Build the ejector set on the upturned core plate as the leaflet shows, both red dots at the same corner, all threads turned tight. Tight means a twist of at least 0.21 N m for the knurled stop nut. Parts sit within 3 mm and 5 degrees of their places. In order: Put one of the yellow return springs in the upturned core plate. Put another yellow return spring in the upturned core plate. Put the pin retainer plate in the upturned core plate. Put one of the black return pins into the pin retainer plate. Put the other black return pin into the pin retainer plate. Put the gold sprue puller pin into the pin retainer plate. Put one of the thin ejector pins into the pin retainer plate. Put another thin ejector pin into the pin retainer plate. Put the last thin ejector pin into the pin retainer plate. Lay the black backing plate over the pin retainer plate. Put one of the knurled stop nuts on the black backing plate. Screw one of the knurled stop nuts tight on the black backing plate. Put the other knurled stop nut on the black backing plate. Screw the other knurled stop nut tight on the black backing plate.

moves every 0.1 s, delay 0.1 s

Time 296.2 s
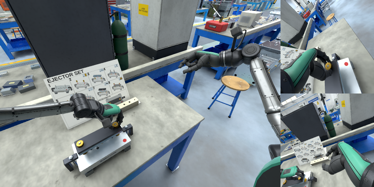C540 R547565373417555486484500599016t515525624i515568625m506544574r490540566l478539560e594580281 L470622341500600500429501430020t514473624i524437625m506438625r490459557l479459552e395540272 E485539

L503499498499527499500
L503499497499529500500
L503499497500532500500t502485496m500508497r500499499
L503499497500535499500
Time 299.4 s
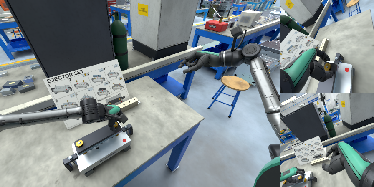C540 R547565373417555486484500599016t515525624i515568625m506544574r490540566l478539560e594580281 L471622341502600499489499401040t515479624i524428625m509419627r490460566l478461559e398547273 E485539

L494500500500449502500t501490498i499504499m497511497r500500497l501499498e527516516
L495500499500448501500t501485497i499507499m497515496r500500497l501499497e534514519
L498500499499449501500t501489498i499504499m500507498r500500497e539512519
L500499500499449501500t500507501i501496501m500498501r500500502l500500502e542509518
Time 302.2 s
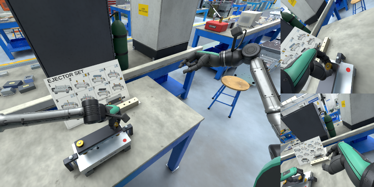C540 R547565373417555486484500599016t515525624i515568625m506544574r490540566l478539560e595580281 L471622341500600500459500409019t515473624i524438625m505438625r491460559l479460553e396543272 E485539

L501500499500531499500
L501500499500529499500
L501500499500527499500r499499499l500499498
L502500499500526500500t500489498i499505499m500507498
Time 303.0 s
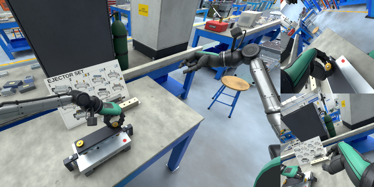C540 R547565373417555486484500599016t515525624i515568625m506544574r490540566l478539560e595580281 L471622341500600500406500465020t515474624i524439625m505439625r490458556l478458551e398546273 E485539

L502499498500540499500t501482495e523515513
L501499499501544499500
L501499499501548500500
L501499498500547500500
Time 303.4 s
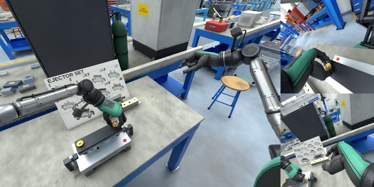C540 R547565373417555486484500599016t515525624i515568625m506544574r490540566l478539560e595580281 L471622341501600500404501528020t516474624i524439625m505439625r490457556l478458551e411552280 E485539

L502499498500530500500
L502499499500511500500
Lt498482495
hold
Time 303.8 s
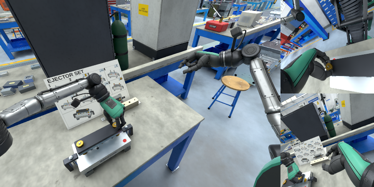C540 R547565373417555486484500599016t515525624i515568625m506544574r490540566l478539560e595580281 L471622341502600500415501552020t517474624i524439625m505439625r490457556l478458551e420553284 E485539

Lt498486497i499504499m500506498
L502499499500498501500t500495499i500501499m500502499
L502499499500495501500t501500500i500499500m500499500e494497499
L501499499500490500500t501501500i500498500m500498500
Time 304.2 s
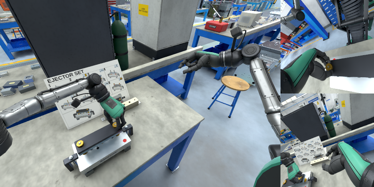C540 R547565373417555486484500599016t515525624i515568625m506544574r490540566l478539560e594580281 L471622341501600500413501549022t517476625i524439625m505439625r490457556l478458551e418552283 E485539

L500499499499483500500t500500499i500497500m500497500
L500500500499469501500t500500499i500497500m500497500e469495486
L499500501500457501500t500503499i500493500m500493500r500501501l500501501
L499500500500453500500t500503500i500492501m500492501r500503503
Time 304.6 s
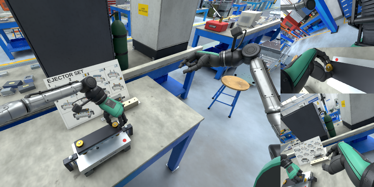C540 R547565373417555486484500599016t515525624i515568625m506544574r490540566l478539560e594580281 L471622341500600499400500509030t516479624i524434625m505435625r490458556l478458551e406551278 E485539

L499499500500455500500m501493500r500502506l501502505e469484482
L499500500500460500500t499499500l500501504
L499500501500464500500t499497500i500499500r500500503l501501506
L499500501500468500500r500500502
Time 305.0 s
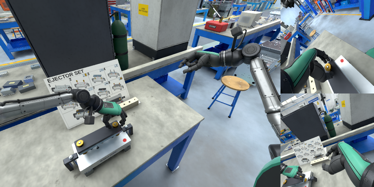C540 R547565373417555486484500599016t515525624i515568625m506544574r490540566l478539560e594580281 L471622341501600499413500450037t515480624i524428626m506428625r490460562l478460556e397543273 E485539

L500500500500470500500r500500502l501501503e498480500
L500500499500470500500r500500502l500500502e497500497
L500500499500469501500r500500502l500500501
L499500501500464501500r500500502
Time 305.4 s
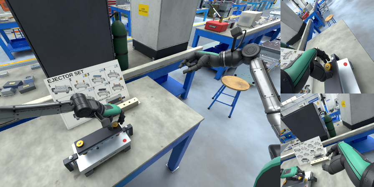C540 R547565373417555486484500599016t515525624i515568625m506544574r490540566l478539560e594581281 L471622341501600499443500418036t515479624i524428626m507427625r490460564l479461559e396540272 E485539

L498500502501458501500m500501500
L497500502501452501500
L498500501500448500500
L499500500500445500500e531517519
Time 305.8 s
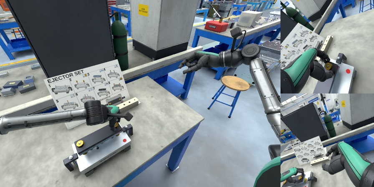C540 R547565373417555486484500599016t515525624i515568625m506544574r490540566l478539560e594581281 L470622342502600499508499400036t515479624i524428626m507428625r490460566l479461559e400549275 E485539

L499500500500444501500
L499500500499444502500e544512521
L500499499498445501500
L500499498499461501500e534508512
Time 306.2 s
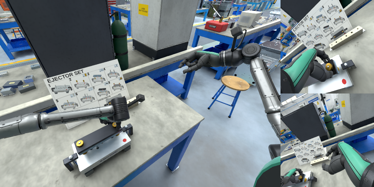C540 R547565373417555486484500599016t515525624i515568625m506544574r490540566l478539560e594580281 L470622342502600501579499438035t515479624i524428625m507428625r490460566l479461559e417555282 E485539

L500501497499483501500
L499500499499496501500
hold
Lt500499500i500502500m500501500
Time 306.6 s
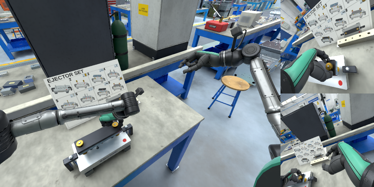C540 R547565373417555486484500599016t515525624i515568625m506544574r490540566l478539560e595580281 L470622341501600500587499451035t515478624i524428625m507428625r490460566l479461559e421555284 E485539

L500500500500501500500t500495500i500505500m500504500
L500500500500502500500i500505500m500504500
L499499500500502500500t500496500i500506500m500504500
Lt500501500i500506500m500504500
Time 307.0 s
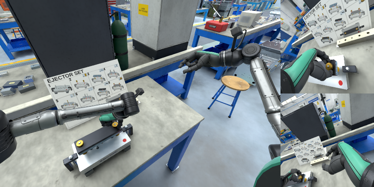C540 R547565373417555486484500599016t515525624i515568625m506544574r490540566l478539560e594580281 L470622341501600500586499449027t515475624i524434626m507432625r490460566l479461559e420555283 E485539

L499500500i500506500m500504500
Li500506500m500505500
L500500500500501500500i500501500m500505500
L500500500500503500500m500505500
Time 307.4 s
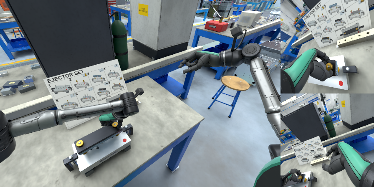C540 R547565373417555486484500599016t515525624i515568625m506544574r490540566l478539560e594580281 L469622341501600500586499449024t515477624i524438626m507438625r490460566l479461559e420555283 E485539

L501500499500512500500m500505500
L501500500500524500500t500493499i499506499m500501499
L501500500500536500500t501487498i499509498m499503498r500500497l500500498e472488491
L501500500500545499500t501486497i499509497m499504497l501500497
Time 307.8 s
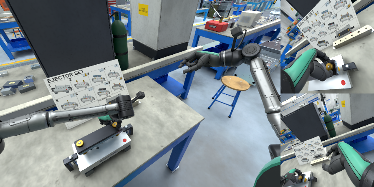C540 R547565373417555486484500599016t515525624i515568625m506544574r490540566l478539560e594580281 L469622342500600500564500423021t515475624i524439626m506439625r490460565l479461559e413552281 E485539

L502500500500549499500t501486497i498509497m500505498r500500497e464485483
L502501499500550499500t501485496i498510497m500506498r500500497l501499497
L502500499500548499500t502484495i498511496m500506497e473485484
L502501498500544499500i498512496r500500497l500500498
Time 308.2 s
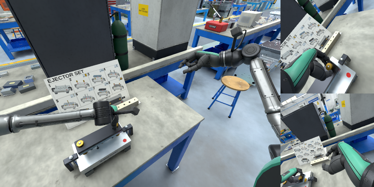C540 R547565373417555486484500599016t515525624i515568625m506544574r490540566l478539560e595580281 L470622342500600500497500400020t515474624i524438626m506439625r491460561l479460555e399546274 E485539

L502501498500540499500t502484496r500500497l500500498
L502501498499536499500i498511496l500500498e493485496
L502501497499532499500
L501501497499528499500r499499498l500499498
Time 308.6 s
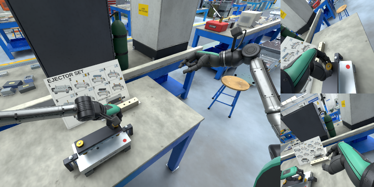C540 R547565373417555486484500599016t515525624i515568625m506544574r490540566l478539560e595580281 L470622342500600500445500416020t514474624i524438626m506439624r491460558l479460553e396540272 E485539

L501501497499526499500
L501500497500525500500
L502500497500526499500m500507497r500498499l500499499
L502500497499527499500
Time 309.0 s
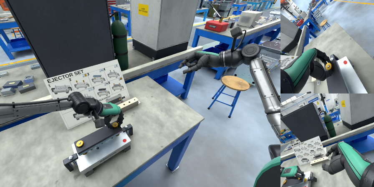C540 R547565373417555486484500599016t515525624i515568625m506544574r490540566l478539560e594580280 L470622342501600501418501443020t513474624i524439626m506439624r490459556l478459551e396541272 E485539

L501500497499530500500
L502499497499534500500
L501499497499539499500e521517513
L501499497499543499500
